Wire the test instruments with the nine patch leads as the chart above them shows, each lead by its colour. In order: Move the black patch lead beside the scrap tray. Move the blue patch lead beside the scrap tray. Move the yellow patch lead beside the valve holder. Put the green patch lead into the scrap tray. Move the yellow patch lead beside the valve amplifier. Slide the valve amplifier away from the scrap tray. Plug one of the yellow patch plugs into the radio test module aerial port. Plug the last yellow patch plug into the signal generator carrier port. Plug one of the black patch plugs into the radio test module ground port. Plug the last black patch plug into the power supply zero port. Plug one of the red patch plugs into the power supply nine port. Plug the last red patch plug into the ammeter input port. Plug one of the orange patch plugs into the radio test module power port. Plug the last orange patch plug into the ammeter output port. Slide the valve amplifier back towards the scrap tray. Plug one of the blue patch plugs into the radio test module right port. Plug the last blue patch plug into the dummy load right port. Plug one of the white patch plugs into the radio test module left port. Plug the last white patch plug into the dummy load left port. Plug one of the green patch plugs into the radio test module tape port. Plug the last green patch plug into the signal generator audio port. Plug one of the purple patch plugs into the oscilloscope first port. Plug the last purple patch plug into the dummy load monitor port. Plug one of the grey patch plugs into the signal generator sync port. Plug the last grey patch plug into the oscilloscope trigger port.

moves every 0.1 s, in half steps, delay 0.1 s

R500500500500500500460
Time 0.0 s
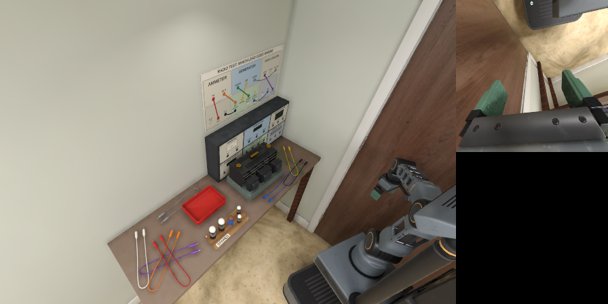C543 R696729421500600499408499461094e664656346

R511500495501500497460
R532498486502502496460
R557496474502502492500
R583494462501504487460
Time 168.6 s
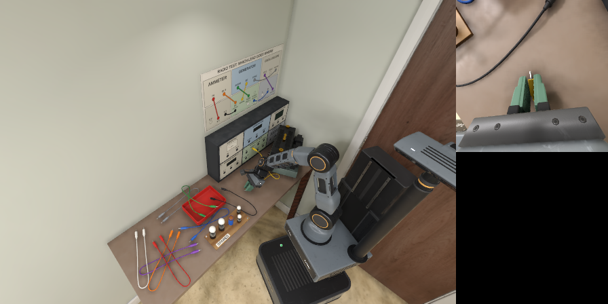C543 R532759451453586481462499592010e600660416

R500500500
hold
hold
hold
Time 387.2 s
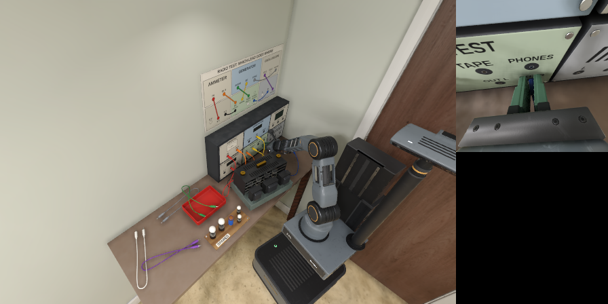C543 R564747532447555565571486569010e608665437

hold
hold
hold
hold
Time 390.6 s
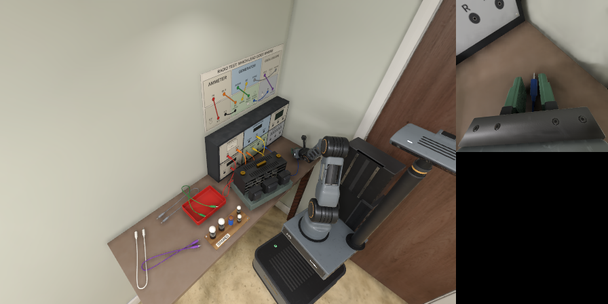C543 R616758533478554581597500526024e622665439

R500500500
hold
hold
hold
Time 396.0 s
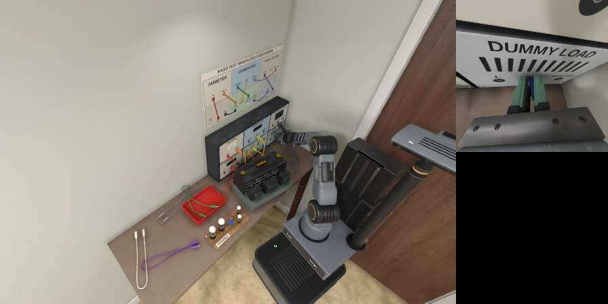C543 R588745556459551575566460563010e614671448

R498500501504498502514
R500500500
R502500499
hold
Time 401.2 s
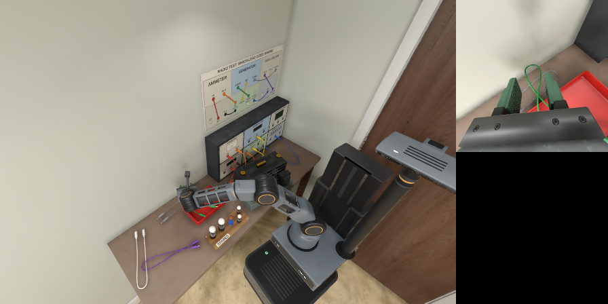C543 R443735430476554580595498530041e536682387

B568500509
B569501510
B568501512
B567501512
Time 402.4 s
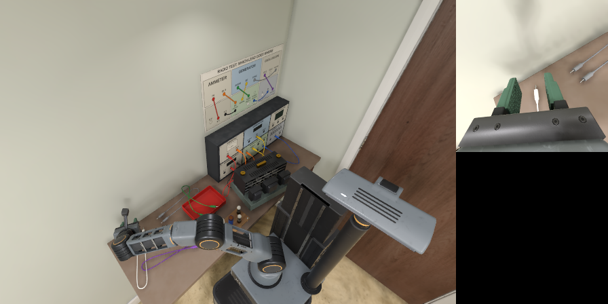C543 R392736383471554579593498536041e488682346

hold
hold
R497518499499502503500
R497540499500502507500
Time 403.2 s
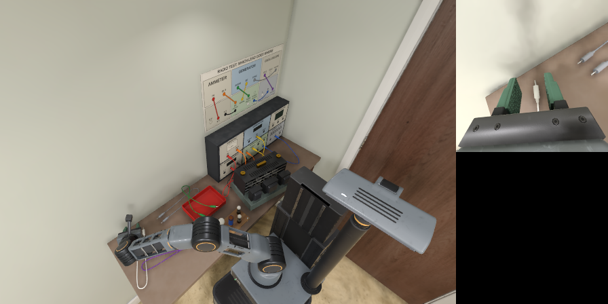C543 R392749383471554579594501534041e485686346

R500522500
hold
hold
R499498498
hold
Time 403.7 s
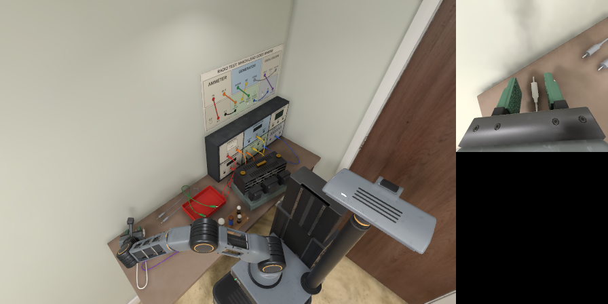C543 R392753383471555579594500534041e483689346

R499500498500500500483
R502504499
R502510499
R501512497
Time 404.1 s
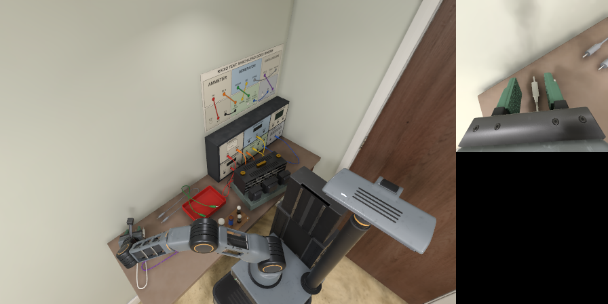C543 R392754383471555579594500534033e483689346

R501512497502498499500
R502512499
R502512499
R500512500
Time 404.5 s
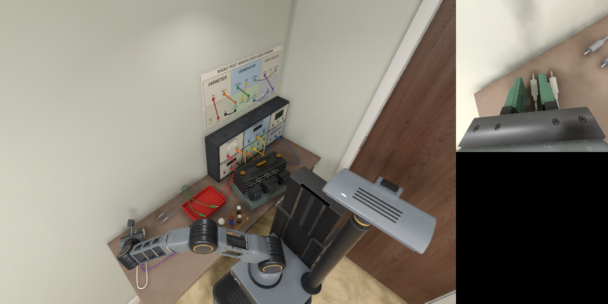C543 R392756382470554579594500535024e482690346

R500512500
R500512500
R500512500
R500500500
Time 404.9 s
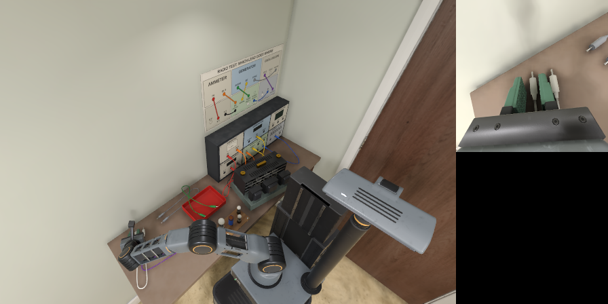C543 R392758382470554579594500535024e481690346

hold
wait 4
R500500500500500500475
hold
hold
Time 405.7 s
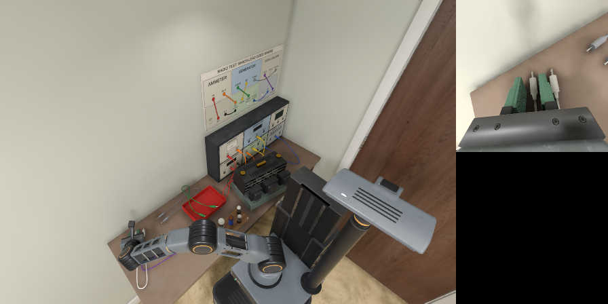C543 R392758382470554579594500535024e481690346

hold
hold
hold
hold
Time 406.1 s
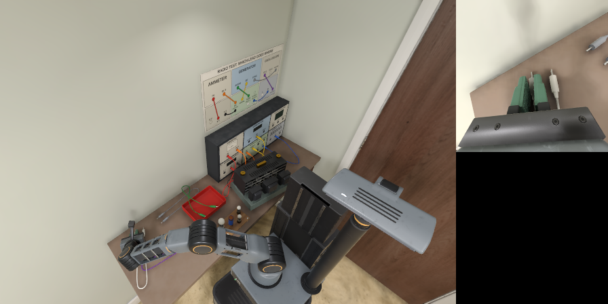C543 R392758382471554579594500535010e481690346

hold
R502480492499496503500
R503454483501492504500
R501426480501486509500
R496412483503482512500
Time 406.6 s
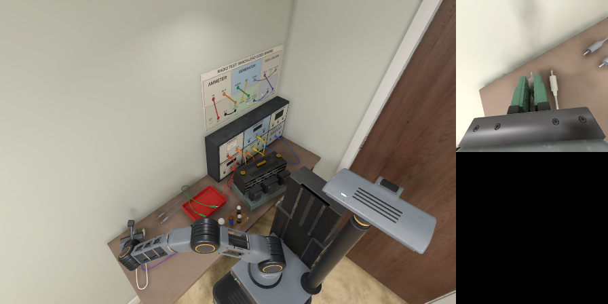C543 R392750379464553577591503541010e486684345

R492402481503482515500
R493400476501480516500
R497400463500478514500
R504394452501476516500
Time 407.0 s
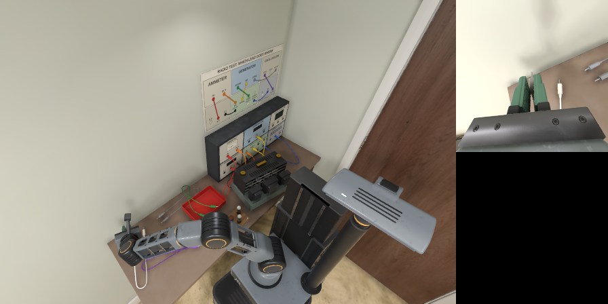C543 R391729374448547571584512554010e496674345

R511378437502472518500
R519360430503468522500
R524346427503464527500
R525342429504462528500
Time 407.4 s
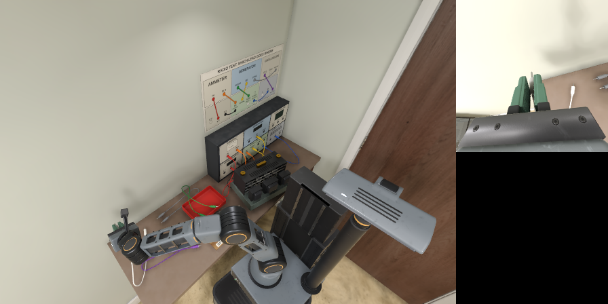C543 R394701360426536558567522571010e513663343

R524336434505460530500
R524334441506458532500
R522332454508458533500
R520330465509460535500
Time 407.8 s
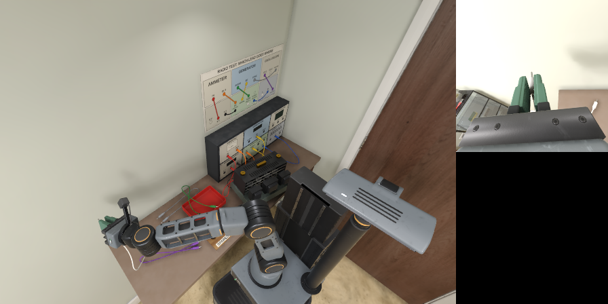C543 R399671349409518537541530586010e526658345

R518334481509462535500
R520342494510462534500
R522344505513464534500
R524348511515468533500
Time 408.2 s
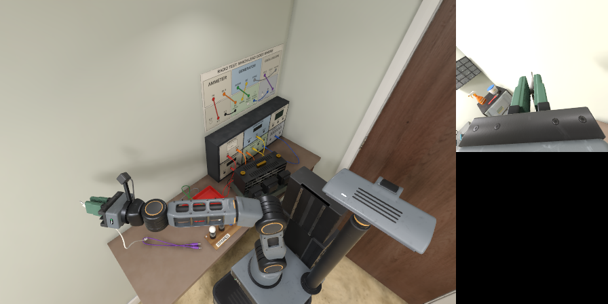C543 R403636345401492510508529595010e535656347

R528362513517472529500
R532376515520474527500
R534400518523480523500
R531422525524484518500
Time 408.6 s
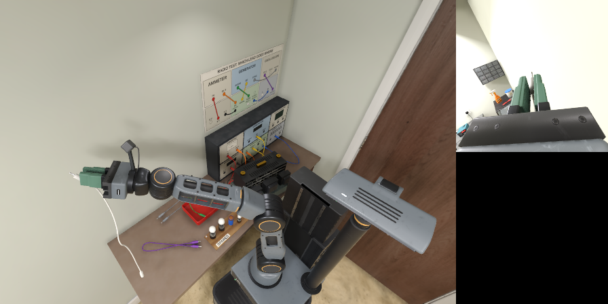C543 R409609348405472488483515597010e535656349

R528438535522486515500
R523448542519488511500
R514462539513492508500
R508474526507494507500
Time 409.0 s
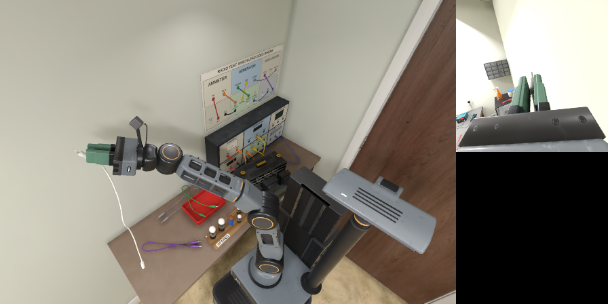C543 R415596356410466474473498596010e530657352

R503486512
R501496504501500502500
hold
hold
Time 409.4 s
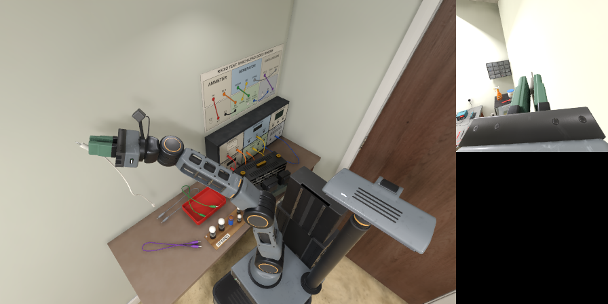C543 R415594358411465472472496596010e529657353

hold
hold
hold
hold
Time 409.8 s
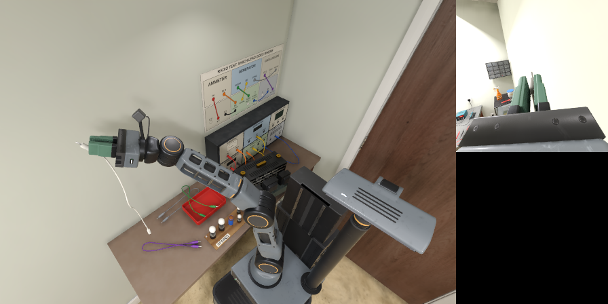C543 R415594358411465472472496596010e529657353

hold
hold
hold
hold
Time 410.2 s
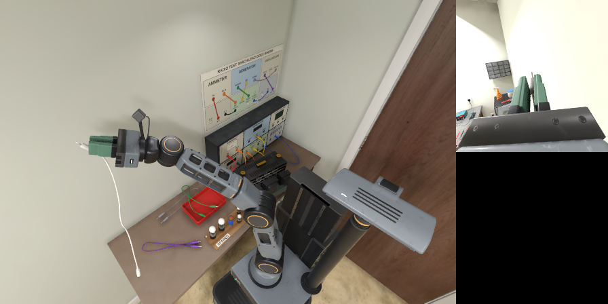C543 R415594358411465472472496596010e529657353

hold
hold
hold
hold
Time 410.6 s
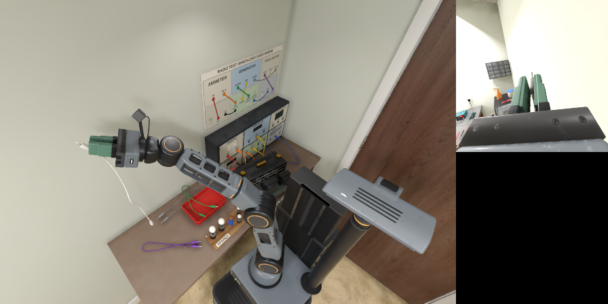C543 R415594358411465472472496596010e529657353

hold
hold
hold
hold
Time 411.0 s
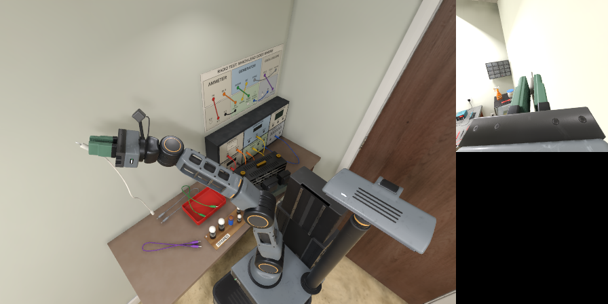C543 R415594358411465472472496596010e529657353

hold
hold
hold
hold
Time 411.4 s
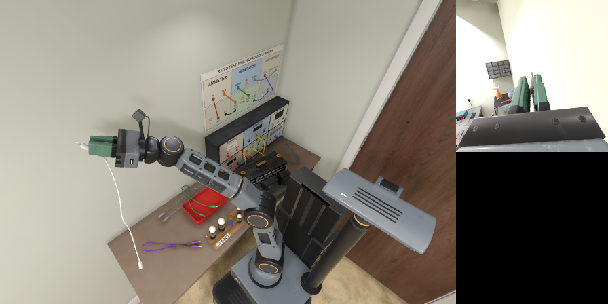C543 R415594358411465472472496596010e529657353

hold
hold
hold
hold
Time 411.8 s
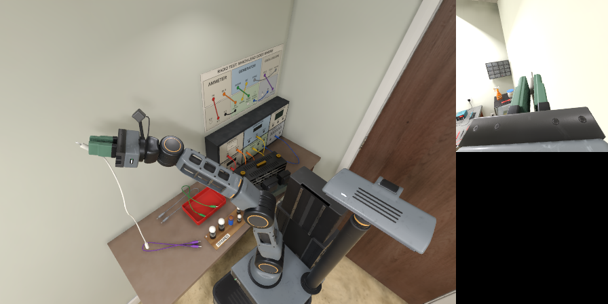C543 R415594358411465472472496596010e529657353

hold
hold
hold
hold
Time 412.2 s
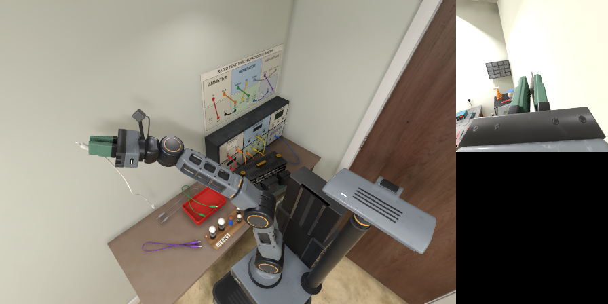C543 R415594358411465472472496596010e529657353

hold
hold
hold
hold
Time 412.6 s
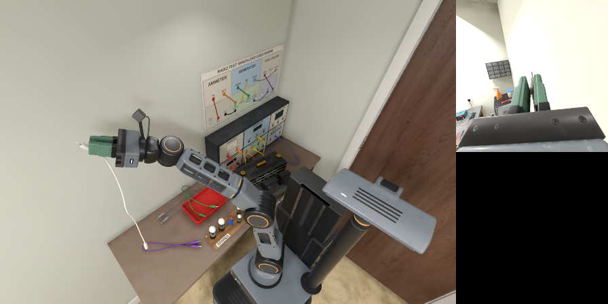C543 R415594358411465472472496596010e529657353

hold
hold
hold
hold
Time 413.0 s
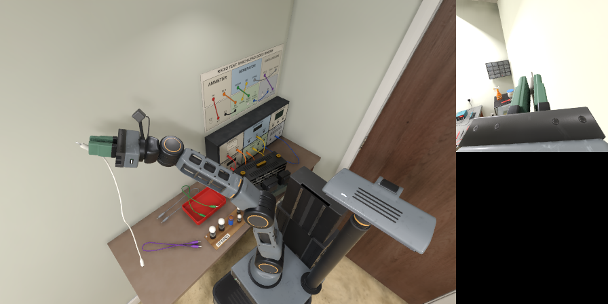C543 R415594358411465472472496596010e529657353

hold
hold
hold
hold
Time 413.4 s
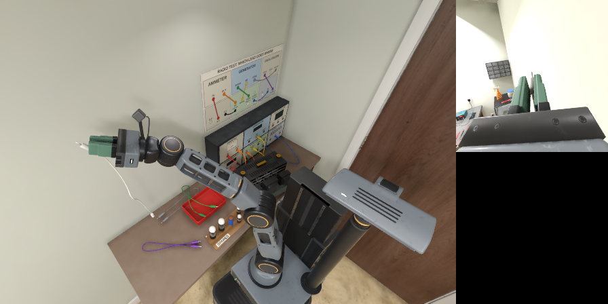C543 R415594358411465472472496596010e529657353

hold
hold
hold
hold
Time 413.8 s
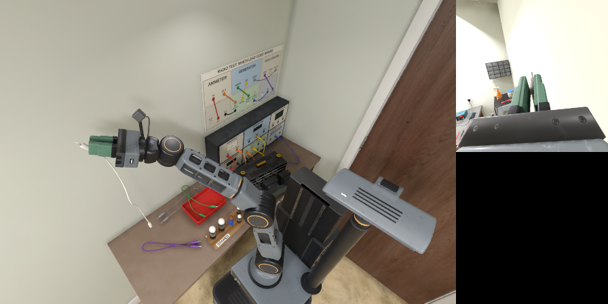C543 R415594358411465472472496596010e529657353

hold
hold
hold
hold
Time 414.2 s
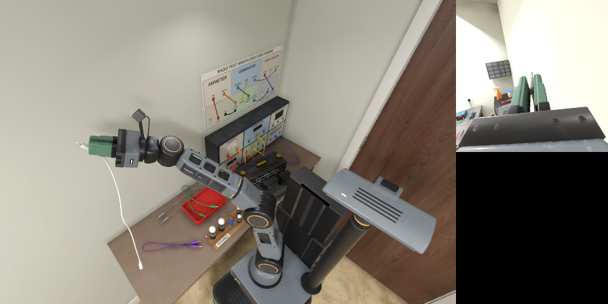C543 R415594358411465472472496596010e529657353

hold
hold
hold
hold
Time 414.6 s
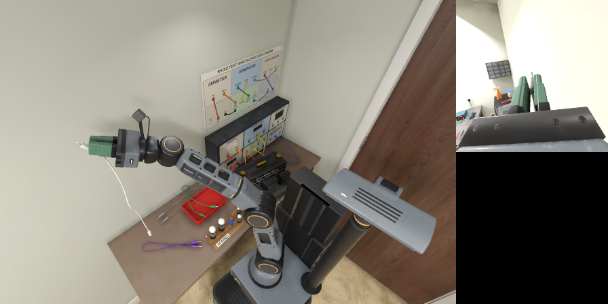C543 R415594358411465472472496596010e529657353

hold
hold
hold
hold
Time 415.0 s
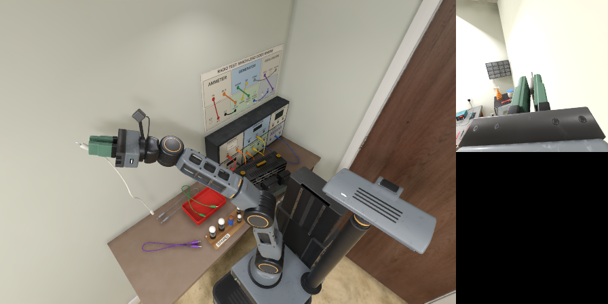C543 R415594358411465472472496596010e529657353

hold
hold
hold
hold
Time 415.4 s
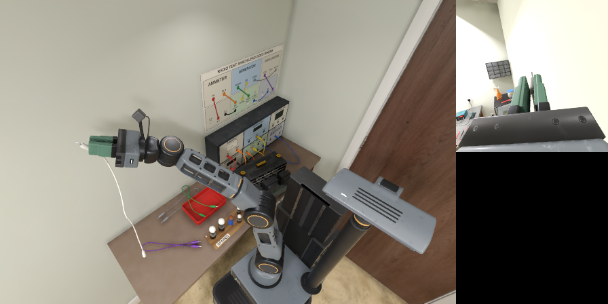C543 R415594358411465472472496596010e529657353

hold
hold
hold
hold
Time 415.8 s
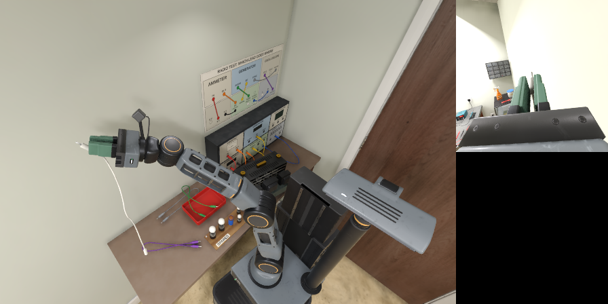C543 R415594358411465472472496596010e529657353

hold
hold
hold
hold
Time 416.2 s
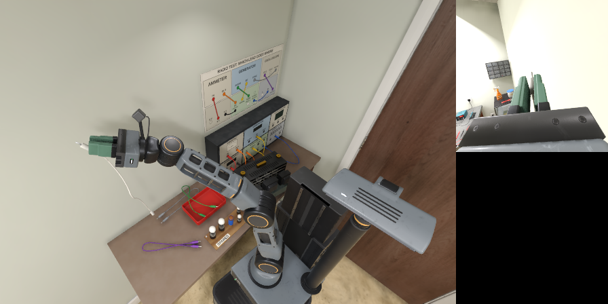C543 R415594358411465472472496596010e529657353

hold
hold
hold
hold
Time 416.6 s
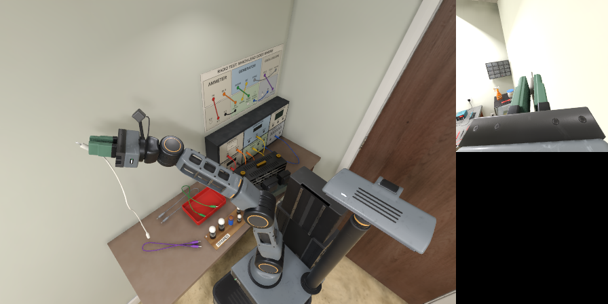C543 R415594358411465472472496596010e529657353

hold
hold
hold
hold
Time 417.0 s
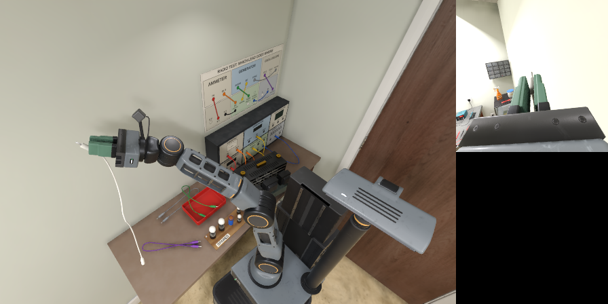C543 R415594358411465472472496596010e529657353

hold
hold
hold
hold
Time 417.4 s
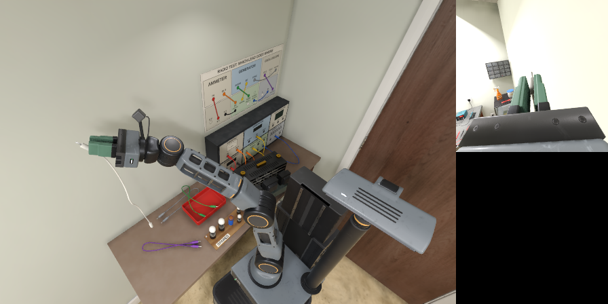C543 R415594358411465472472496596010e529657353

hold
hold
hold
hold
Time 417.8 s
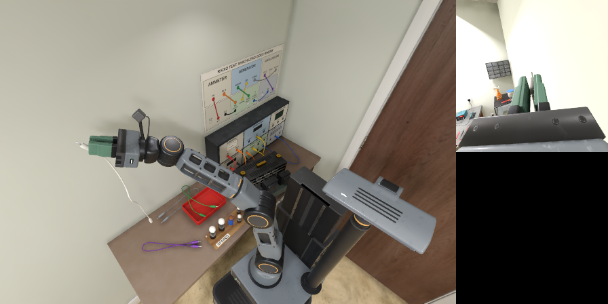C543 R415594358411465472472496596010e529657353

hold
hold
hold
hold
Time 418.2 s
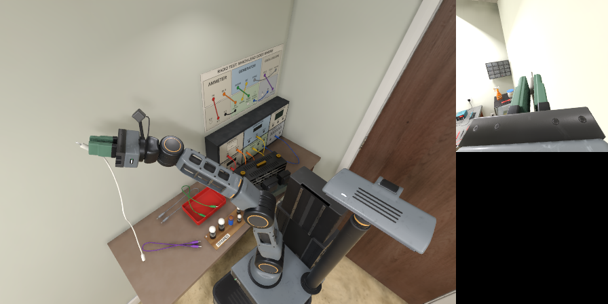C543 R415594358411465472472496596010e529657353

hold
hold
hold
hold
